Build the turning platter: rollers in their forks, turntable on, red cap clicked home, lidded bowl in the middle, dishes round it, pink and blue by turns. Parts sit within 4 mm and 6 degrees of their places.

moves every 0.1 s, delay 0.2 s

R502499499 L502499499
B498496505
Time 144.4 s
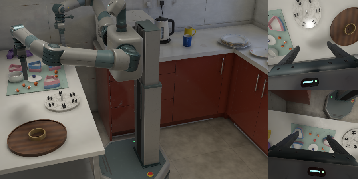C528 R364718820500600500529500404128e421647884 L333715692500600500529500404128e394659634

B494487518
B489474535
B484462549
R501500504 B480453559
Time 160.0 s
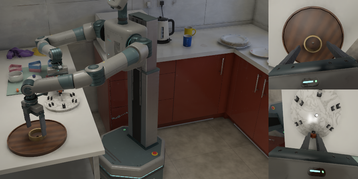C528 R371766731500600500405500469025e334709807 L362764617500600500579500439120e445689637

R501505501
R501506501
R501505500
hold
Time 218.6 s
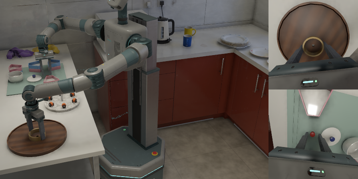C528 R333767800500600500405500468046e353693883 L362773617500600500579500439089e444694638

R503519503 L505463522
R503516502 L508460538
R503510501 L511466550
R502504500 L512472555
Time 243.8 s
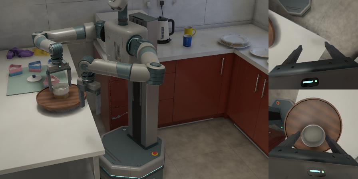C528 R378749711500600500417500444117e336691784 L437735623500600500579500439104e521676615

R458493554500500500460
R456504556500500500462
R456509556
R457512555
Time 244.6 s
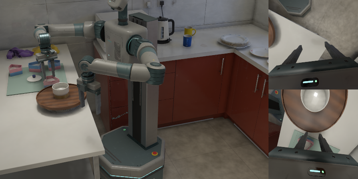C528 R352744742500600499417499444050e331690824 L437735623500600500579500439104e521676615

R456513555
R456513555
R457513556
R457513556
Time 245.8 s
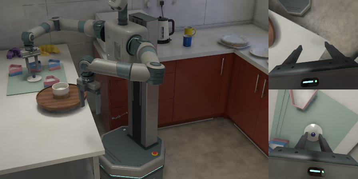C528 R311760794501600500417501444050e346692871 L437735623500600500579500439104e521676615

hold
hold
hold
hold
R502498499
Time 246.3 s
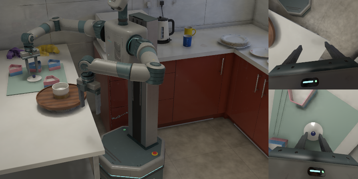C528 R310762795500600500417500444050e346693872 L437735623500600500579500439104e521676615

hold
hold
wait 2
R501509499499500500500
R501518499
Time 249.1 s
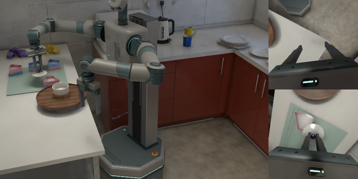C528 R330748769500600500417500445023e338690856 L437735623500600500579500439104e521676615

R544481448
R544481447
R544481447e492489434
R545482447e496489433
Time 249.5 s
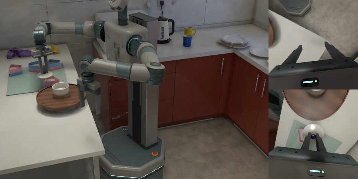C528 R343742753500600500417500444023e332689836 L437735623500600500579500439104e521676615

R545484448e500489432
R545488447e504490431
R545492447e508485432
R543496449e511481437
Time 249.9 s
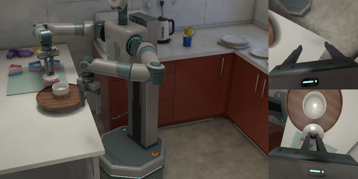C528 R360736732500600500417500445023e331685813 L437735623500600500579500439104e521676615

R539499453e513483443
R530506465
R520510478
R510509490
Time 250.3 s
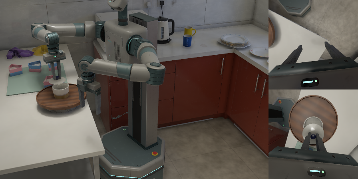C528 R374735715500600500417500444023e334679791 L437735623500600500579500439104e521676615

hold
R501500501500500500500
hold
hold
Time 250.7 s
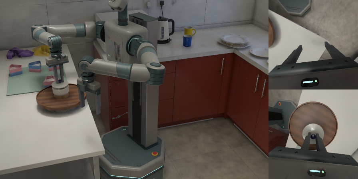C528 R378738710500600500417500445023e336680784 L437735623500600500579500439104e521676615

hold
hold
hold
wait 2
R500499502
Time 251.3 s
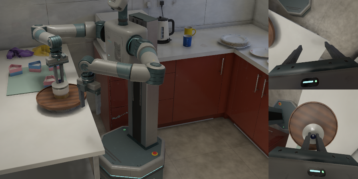C528 R378738711500600500417500444023e336680784 L437735623500600500579500439104e521676615

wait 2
R500503503
R500506503
R500509502
R500508501
R500506501
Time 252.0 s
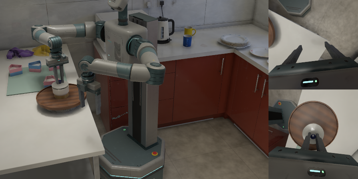C528 R378739711500600500417500444023e336680784 L437735623500600500579500439104e521676615

hold
hold
hold
R500500502500500500514
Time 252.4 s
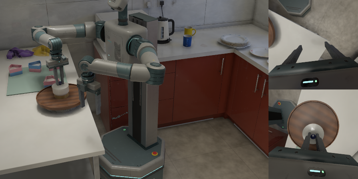C528 R378741711500600500417500444023e336682784 L437735623500600500579500439104e521676615

hold
hold
hold
hold
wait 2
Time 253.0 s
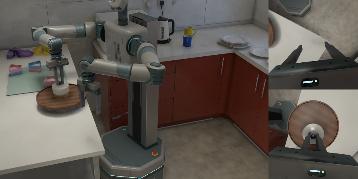C528 R378741711500600500417500444023e336682784 L437735623500600500579500439104e521676615

R501499501
R501491501
R500478502
R494471513
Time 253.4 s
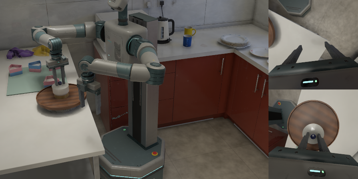C528 R378742711500600500417500444037e336682784 L437735623500600500579500439104e521676615

R485474532500502500500
R476484549500504500491
R470494560500505500500
R468501563500505500500
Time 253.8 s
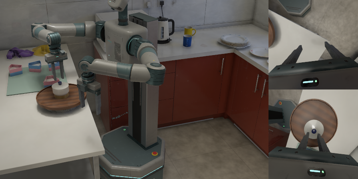C528 R375733717500600500416500445035e335678788 L437735623500600500579500439104e521676615

R468504563500505500500
R469505563501505500500e498505573
R469505563501505500500
R469505564501505500500
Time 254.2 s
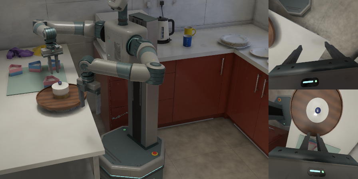C528 R364734738500600499413500451028e331679812 L437735623500600500579500439104e521676615

R469506563500505500500
R469506563500505500500
R469506563501505500500
R469507563501505500500
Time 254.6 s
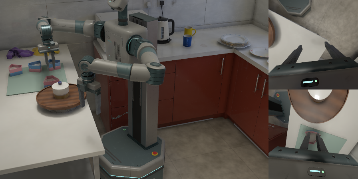C528 R353736759500600499410500456028e333681838 L437735623500600500579500439104e521676615

R469509563501505500500
R469511562501505500500e529505559
R470513562501505501500e531503556
R470513561500505501500e533502552
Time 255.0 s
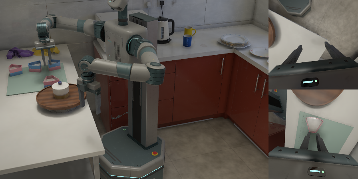C528 R342739780501600499408500461028e340685862 L437735623500600500579500439104e521676615

R470514561500505501500
R469513561500505500500
R469514562501505500500
R469513561501505500500
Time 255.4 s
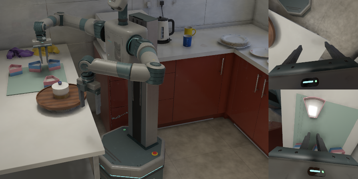C528 R331744801500600499406500467028e352686881 L437735623500600500579500439104e521676615

R470513561501505501500
R471514560500505501500
R472516556500505501500
R477518547501504501500
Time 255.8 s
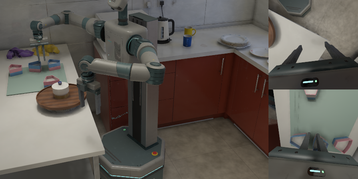C528 R321748820501600500404501472028e363686894 L437735623500600500579500439104e521676615

R485519532501503501500
R492516517
hold
R500503502
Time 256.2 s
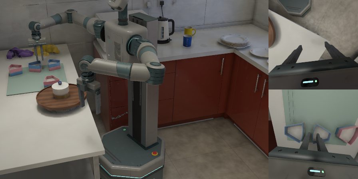C528 R313754836501600500403500477028e370686900 L437735624500600500579500439104e521676615

hold
hold
hold
hold
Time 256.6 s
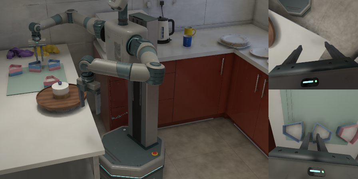C528 R312757838500600500403500477028e370686900 L437735623500600500579500439104e521676615

hold
R501498499
R502498498
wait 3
R502509500e498495499
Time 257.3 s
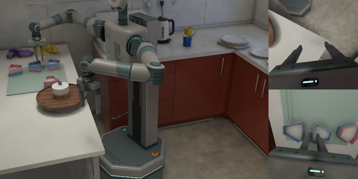C528 R312757838500600500403500477028e370686900 L437735623500600500579500439104e521676615

R503518500
R503522500
R503520501
R502511500
hold
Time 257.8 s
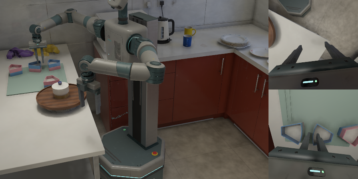C528 R312760838500600500403500477028e370684900 L437735623500600500579500439104e521675615

R501500500
R501499500499500500472
hold
hold
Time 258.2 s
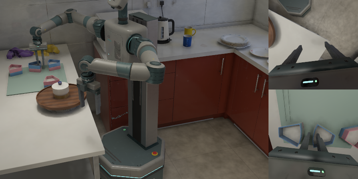C528 R313765838500600500403500477028e370685900 L437735623500600500579500439104e521675615

R501499500500500500500
hold
hold
R505487496500499500500
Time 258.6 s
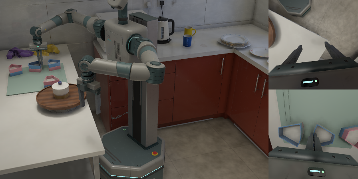C528 R313765838500600500403500477004e370685900 L437735623500600500579500439104e521675615

R510477490500497500500
R522472476500494500500
R534475463500490500500
R543481453500487500500
R546484449500486500500
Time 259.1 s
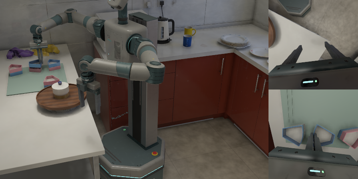C528 R315759835500600500403500474004e370684900 L437735624500600500579500439104e521675615

R547488448500486500500
R548490448500486500500
R548493448500486500500
R548494448499486499500e467504465
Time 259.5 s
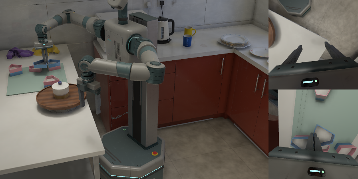C528 R330754818500600500409500460004e365685895 L437735623500600500579500439104e521675615

R548495448499486499500
R548494448499486499500
R548495448500486500500
R548496448500486500500
